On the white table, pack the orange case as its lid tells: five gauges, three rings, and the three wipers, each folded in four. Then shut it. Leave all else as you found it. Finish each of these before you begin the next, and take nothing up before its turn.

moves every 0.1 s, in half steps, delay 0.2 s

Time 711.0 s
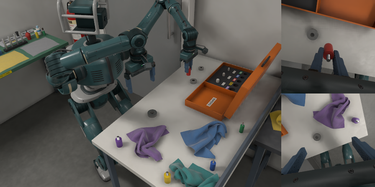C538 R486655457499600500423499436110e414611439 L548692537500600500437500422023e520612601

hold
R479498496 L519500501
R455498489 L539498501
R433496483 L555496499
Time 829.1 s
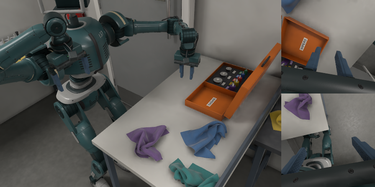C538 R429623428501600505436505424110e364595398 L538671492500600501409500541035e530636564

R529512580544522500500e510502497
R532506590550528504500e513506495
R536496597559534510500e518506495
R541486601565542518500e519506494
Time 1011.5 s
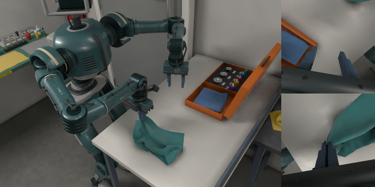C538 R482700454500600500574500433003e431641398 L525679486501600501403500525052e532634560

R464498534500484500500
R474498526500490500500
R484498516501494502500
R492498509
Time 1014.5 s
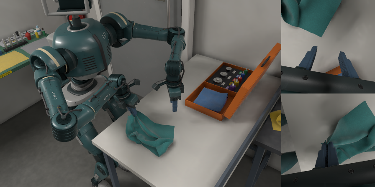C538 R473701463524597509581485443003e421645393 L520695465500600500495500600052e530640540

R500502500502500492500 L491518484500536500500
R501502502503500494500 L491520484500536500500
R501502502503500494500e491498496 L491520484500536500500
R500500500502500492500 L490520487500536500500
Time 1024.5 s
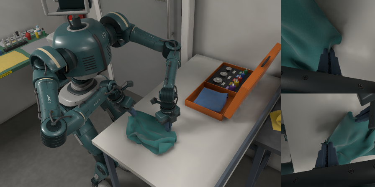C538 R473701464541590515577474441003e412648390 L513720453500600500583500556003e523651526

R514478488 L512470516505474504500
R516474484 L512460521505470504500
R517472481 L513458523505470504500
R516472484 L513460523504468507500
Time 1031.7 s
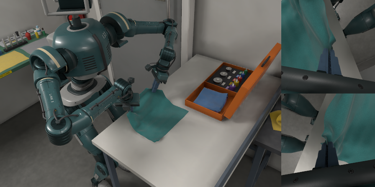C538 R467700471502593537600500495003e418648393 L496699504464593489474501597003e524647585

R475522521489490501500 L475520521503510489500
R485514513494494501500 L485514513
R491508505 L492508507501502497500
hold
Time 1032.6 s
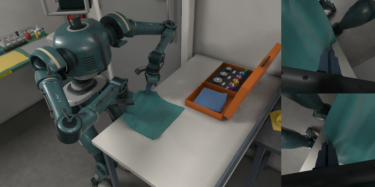C538 R459707477498596527600500505003e424651396 L488706510473596495484500599003e523649585

R512492489512522498500e468498484 L513492490495478512500
R515488489516526496500e460500481 L514490488493474516500
R518486487518528495500e455502482 L515488487493470516500
R517488486518530495500 L515488487493470516500
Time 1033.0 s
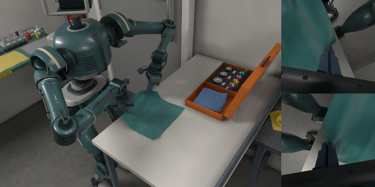C538 R461706476502594533600500494003e419651394 L490705509468594490474501596003e522648588

R517490486519530496500 L517488486493470516500
R518490487516528496500 L517490486493472516500
R518490487516530496500 L518490483491472517500
R519490485516530496500 L518492483493470516500
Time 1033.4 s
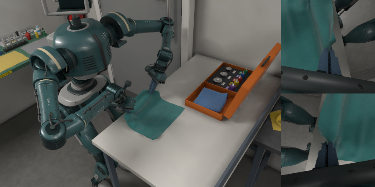C538 R465703473514589543596498472003e409652391 L493702506461589477453502588003e519646593

R519494485511530499500 L517494486499468510500
R519496485503532501500 L519496485501468502500
R519498485498534504500 L519498485503468498500
R519500485496534505500 L519500485505466497500
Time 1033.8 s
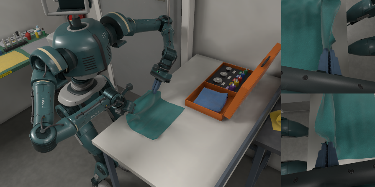C538 R469702470527584548587500451003e402654389 L497701502459584464434500575003e517645597

R519502485496534505500 L519500485505466497500
R519502485496534505500 L519502485505468497500
R519502485496534505500 L518502483504468495500e507496492
R518502483496534505500 L519502485505466497500
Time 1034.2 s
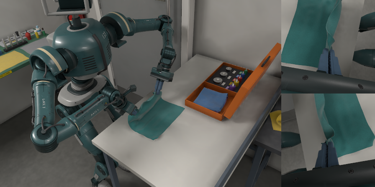C538 R473701466535586538572501430003e403655390 L502700499470585458417499556003e517645597

R518504483496534505500 L519502485505466497500
R517504486496532505500 L519504485507466496500
R519506485495532507500 L520508486509468495500
R520510482494530510500e534498511 L522510485511470496500
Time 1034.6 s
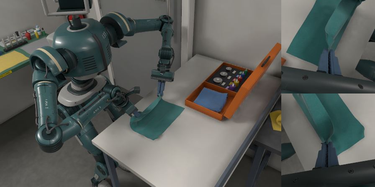C538 R477702463540588525551501414003e407657391 L506701495483588455406499533003e519645595

R523516480494526517500 L524516482517474497500
R526520476494522522500 L527522478522476499500
R527524478493520525500 L528524480524478498500
R523522480492520523500 L526522481524480498500
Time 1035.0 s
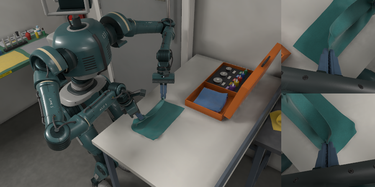C538 R482704459537592513531501405003e414657394 L510703492495592461401500511003e522648588

R517516486495516516500 L519518485520484498500
R510512490497510511500 L513512490512490498500
hold
hold
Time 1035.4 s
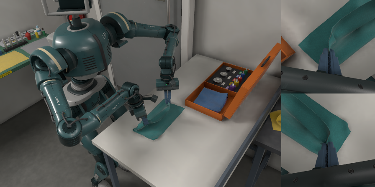C538 R487709455523597504517500402003e423657398 L516708488501597477400500496003e526652575

L501500502500500500500
hold
R502502499
R503504498500500504500 L503504501504498500500
R508508498499500510500 L507510501508496502500
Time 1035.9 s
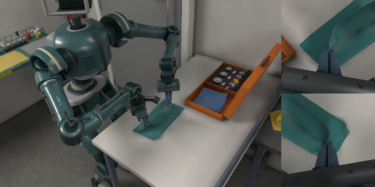C538 R487710454521598503515500401003e424657399 L516709487501598479400500495003e526652573

R510514497497500511500 L510514501511494503500
R511518496498500513500 L511516503514492501500
R511518496498500513500 L511516503514492501500
R513516495496500514500 L513516502514492501500
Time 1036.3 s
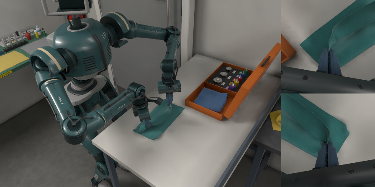C538 R489712454516599502516500401003e426657400 L518711487501599484400499492003e526653571

R513516495497500515500 L514516504514492501500
R511516496498498513500 L514516504514492501500
R510512497497498511500 L511512503512494500500
R505508497498500508500 L507508501
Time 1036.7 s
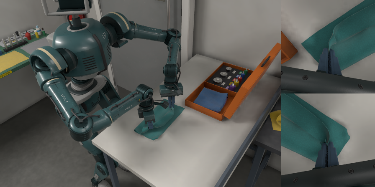C538 R492715453505600501516500401003e432658404 L520714488500600494401499486003e527654566

R501504497 L504504502503498498500
hold
L503500501502500499500
L503500501
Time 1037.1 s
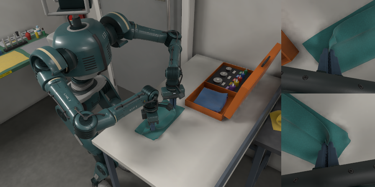C538 R493717453500600500516500401003e434658407 L521716488499600500401499483003e527655563

R499500498498500501540 L503500501500500500540
R500498496498500501540 L503498501500500500540
R500498496500500500540 L504498502500500500540
R501496497500500500540 L503496501500500500540
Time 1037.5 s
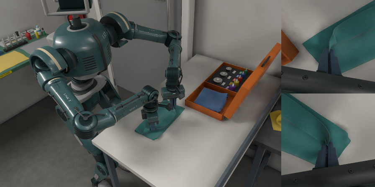C538 R493717453500600500516500401004e435658407 L521716488499600500401499483004e527655562

R501496497500500500538 L504496500500500500538
R502496495 L504496500
R502496495 L504496500
R501496497
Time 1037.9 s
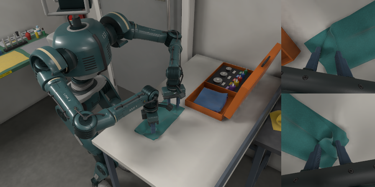C538 R493717452499600500516500401040e434658406 L522716488499600500401499483040e527654563

L503498501
hold
hold
hold
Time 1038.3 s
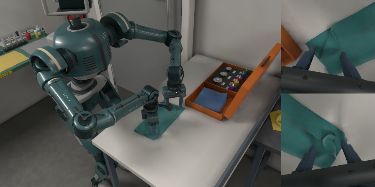C538 R494716451499600500516500401060e434657406 L523715488499600500401499483060e527654563

R499486498 L500486500500500500510
R499470498 L499468498
R500458500 L499452498
R499452498 L497446499
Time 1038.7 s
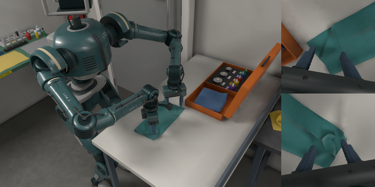C538 R493714451500600500516500401060e434657406 L523713488499600500401499483065e528653563

R495448491 L493448495500494500500e508474493
R491450484500502500500 L488454491500488500500
R488458475500506500500 L483462487500480500500
R485466465500510500500 L480472486500474500500
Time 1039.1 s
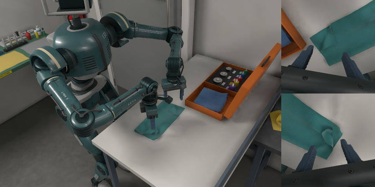C538 R493703450500600500516500401060e434652404 L522702487500600500402500480070e529649563

R481472458500510500500e471480473 L479476484500470500500
R480476456500510500500 L478478485500470500500
R480478456500510500500 L477478483500470500500
R480476456500508500500 L476478482500470500500
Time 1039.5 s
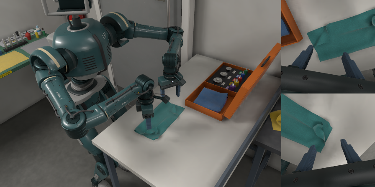C538 R489696442500600500509500400060e429648399 L518695484500600500408500461070e530647559

R480476456500508500500 L476478482500470500500
R480478456500510500500 L476480482500470500500
R480478456500510500500 L474480483500472500500
R480476456500510500500 L474478483500472500500
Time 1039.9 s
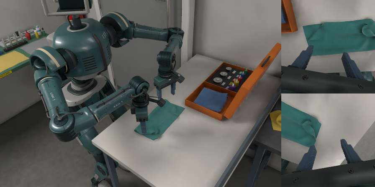C538 R485691432500600500502500400060e422645394 L512690480500600500419500441070e530647554

R480476456500510500500 L477478483502470499500
R481478458500508500500 L477480483500470500500e501478474
R486482467500506500500 L483486487500478500500e503470480
R490488478498504501500 L488490491500486500500e502478487
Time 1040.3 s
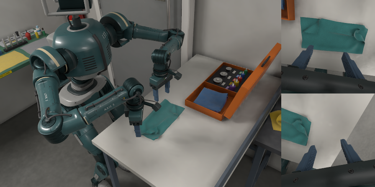C538 R480686423500600500495500400060e415643390 L507686476500600500434500425070e530646547

L495496496500492500500
R499500498 L499498498
L500500500
hold
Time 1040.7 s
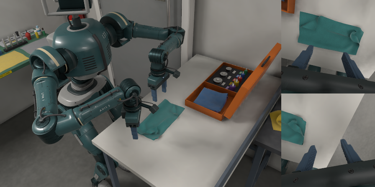C538 R479684419500600499492500400060e411641388 L505684475500600500442500418070e530641544

L500502500
L499516498
L498534497
L498550497
L497560495500502500500
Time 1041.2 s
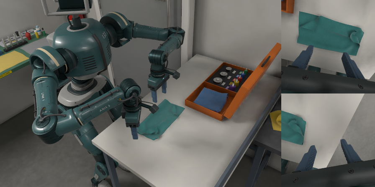C538 R479684419500600499492499400060e411641388 L505686474500600500442500418070e530642544

L497562495
L496562493
L497564495498500501500
L497564495
